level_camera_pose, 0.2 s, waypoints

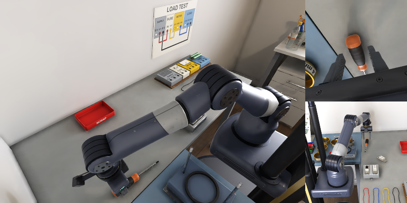R -82 588 255, 13 99 11, -64 -1 77, 49. Base. Camera 637, 3 65 76, 100 -5 0
R480647314513599511436499577049 B500500500

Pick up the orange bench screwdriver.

R479652314513599511437500577049
